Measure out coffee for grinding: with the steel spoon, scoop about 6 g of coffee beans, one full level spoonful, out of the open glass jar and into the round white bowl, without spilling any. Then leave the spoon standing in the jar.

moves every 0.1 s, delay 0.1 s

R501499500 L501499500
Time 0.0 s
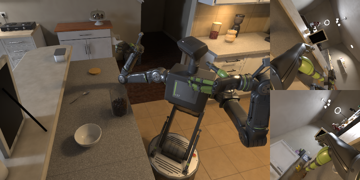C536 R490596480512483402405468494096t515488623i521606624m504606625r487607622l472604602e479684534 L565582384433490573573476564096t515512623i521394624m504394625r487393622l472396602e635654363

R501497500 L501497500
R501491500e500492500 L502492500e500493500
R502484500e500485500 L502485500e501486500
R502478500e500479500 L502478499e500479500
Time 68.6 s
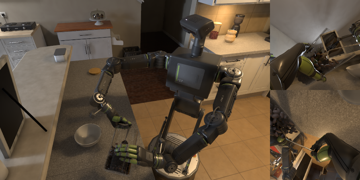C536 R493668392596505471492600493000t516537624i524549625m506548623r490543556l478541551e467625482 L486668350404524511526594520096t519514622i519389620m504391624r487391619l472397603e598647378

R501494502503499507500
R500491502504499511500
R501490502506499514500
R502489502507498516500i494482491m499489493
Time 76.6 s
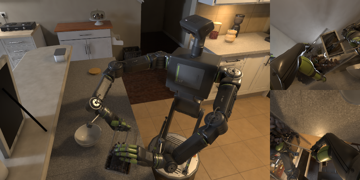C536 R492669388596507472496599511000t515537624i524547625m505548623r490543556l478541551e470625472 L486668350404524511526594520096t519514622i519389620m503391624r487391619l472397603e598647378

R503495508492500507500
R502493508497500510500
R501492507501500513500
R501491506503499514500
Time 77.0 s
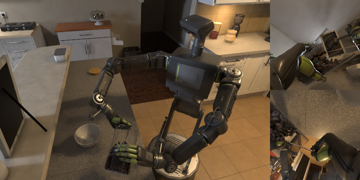C536 R492668390595513472487599502000t515537624i524548625m505548623r490543556l478541551e469622478 L486668350404524511526594520096t519514622i519389620m503391624r487391619l472397603e598647378

R502492505503499511500
R503495504502500506500
R503499503500500497500
R503501502497500490500
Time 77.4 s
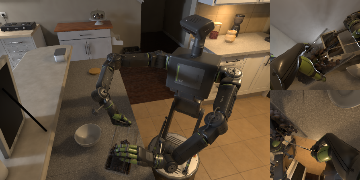C536 R492667392592528473472596506000t515537624i524548625m505548623r490543556l478541551e468617480 L486668350404524511526594520096t519514622i519389620m503391624r487391619l472397603e598647378

R503504502495500486500
R503504502494500485500
R504503503495501485500
R505503503495501485500t504529487i493482491m500490494
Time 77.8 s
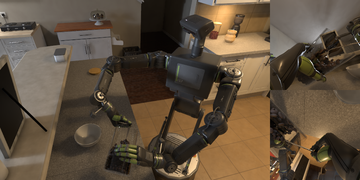C536 R493668393596509472490600500000t515537624i524548625m505548623r490543556l478541551e468623481 L486668350404524511526594520096t519514622i519389620m503391624r487391619l472397603e598647378

R505503502495500485500
R504503502496500487500e503515496
R503501503498500496500i493481490m500489493e501503498
R502497504500500506500
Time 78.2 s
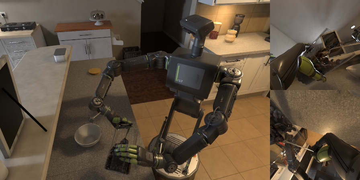C536 R494669393595487471511599493000t515537624i524547625m504548623r490543556l478541551e468631481 L486668350404524511526594520096t519514622i519389620m503391624r487391619l472397603e598647378

R501496506502500512500
R501494507502500514500i494482491m499491495
R503496512502500510500
R505496516501500506500m499493496
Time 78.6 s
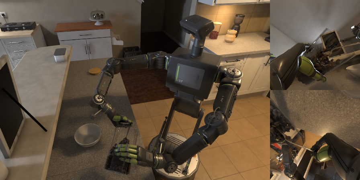C536 R494668396596502471496600496000t515537624i523548625m507548623r490543556l478541551e467625486 L486668350404524511526595520096t519514622i519389620m503391624r487391619l472397603e598647378

R504497518m498494497
R504497516
R504498510
Rm498491495
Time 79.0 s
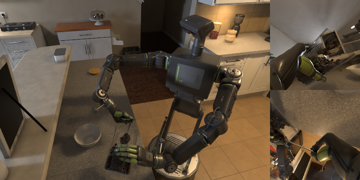C536 R495668402596505471493600497000t515537624i523548625m507548623r490543556l478541551e466624492 L486668350404524511526594520096t519514622i519389620m503391624r487391619l472397603e598647378

hold
Rm499489493
Rm501486490
Rm501487491
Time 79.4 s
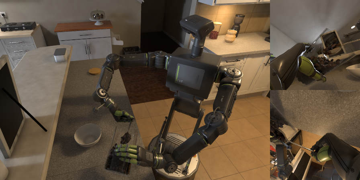C536 R495668402596505471493600497000t515537624i523548625m504548623r490543556l478541551e466624492 L486668350404524511526594520096t519514622i519389620m503391624r487391619l472397603e598647378

Rm499492495
hold
hold
Rm500491494
